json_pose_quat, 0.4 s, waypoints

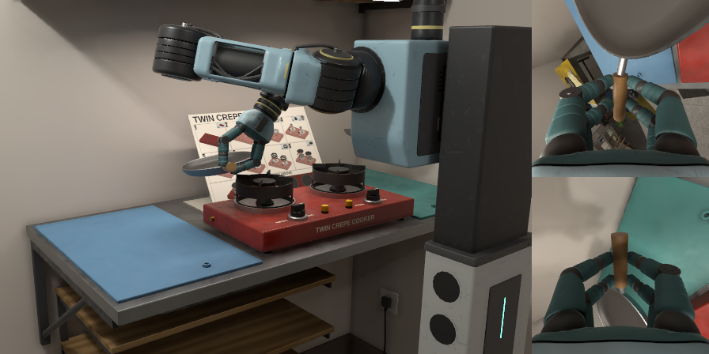R 407 -439 217, 8 -60 -80, -38 72 -58, 12, tips 19 -14 129, 19 14 130, -19 15 130, -19 -14 130. L 348 267 203, 10 61 -79, -40 -70 -59, 13, tips 18 14 129, 19 -15 130, -19 -15 130, -19 13 130. Base. Camera -664 938 464, 77 -59 -23, -60 -80 1
{"right": {"position": [0.407, -0.439, 0.217], "rotation": [0.024, 0.195, -0.928, 0.318], "gripper": 0.012, "thumb": [0.019, -0.014, 0.129], "index": [0.019, 0.014, 0.130], "middle": [-0.019, 0.015, 0.130], "ring": [-0.019, -0.014, 0.130]}, "left": {"position": [0.348, 0.267, 0.203], "rotation": [0.326, -0.921, 0.213, 0.018], "gripper": 0.013, "thumb": [0.018, 0.014, 0.129], "index": [0.019, -0.015, 0.130], "middle": [-0.019, -0.015, 0.130], "ring": [-0.019, 0.013, 0.130]}, "base": [0.000, 0.000, 0.000]}

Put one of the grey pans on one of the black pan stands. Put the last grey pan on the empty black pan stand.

{"right": {"position": [0.330, -0.391, 0.230], "rotation": [0.071, 0.046, -0.925, 0.370], "gripper": 0.000, "thumb": [0.019, 0.017, 0.109], "index": [0.019, -0.030, 0.092], "middle": [-0.019, -0.029, 0.092], "ring": [-0.019, 0.030, 0.093]}, "left": {"position": [0.309, 0.152, 0.204], "rotation": [0.379, -0.921, 0.070, 0.057], "gripper": 0.000, "thumb": [0.019, -0.016, 0.110], "index": [0.019, 0.030, 0.092], "middle": [-0.019, 0.030, 0.092], "ring": [-0.019, -0.030, 0.093]}, "base": [0.000, 0.000, -0.001]}
